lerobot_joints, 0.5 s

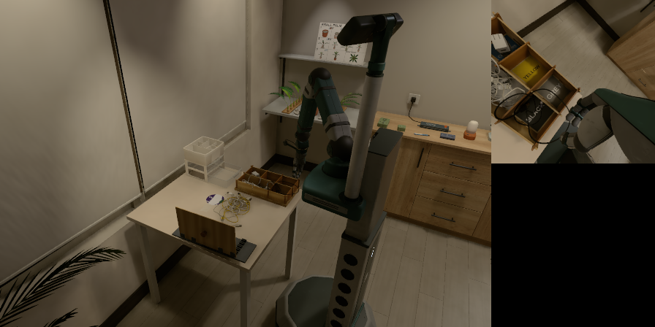R joints 40 43 123 18 48, 356 -200 156, -7 63 -77, 1 -77 -63, 21, tips 15 29 124, 24 65 125, 6 66 125. Torso joints 757. Base. Camera -329 1239 1151, 50 -70 -51, -82 -58 0
{"j1.pos": 39.7, "j2.pos": 42.8, "j3.pos": 122.9, "j4.pos": 17.8, "j5.pos": 47.6, "grip.pos": 22, "thumb_x.pos": 15.5, "thumb_y.pos": 29.0, "thumb_z.pos": 123.8, "index_x.pos": 23.5, "index_y.pos": 65.4, "index_z.pos": 124.8, "middle_x.pos": 6.1, "middle_y.pos": 65.5, "middle_z.pos": 124.7, "t1.pos": 756.6, "forward.pos": 0.0, "left.pos": 0.0, "turn_left.pos": 0.0}

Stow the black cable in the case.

{"j1.pos": 38.6, "j2.pos": 43.7, "j3.pos": 125.1, "j4.pos": 26.2, "j5.pos": 103.4, "grip.pos": 25, "thumb_x.pos": 15.5, "thumb_y.pos": 27.1, "thumb_z.pos": 124.8, "index_x.pos": 23.5, "index_y.pos": 66.7, "index_z.pos": 125.9, "middle_x.pos": 6.1, "middle_y.pos": 66.4, "middle_z.pos": 125.7, "t1.pos": 756.6, "forward.pos": 0.1, "left.pos": 0.0, "turn_left.pos": 0.0}
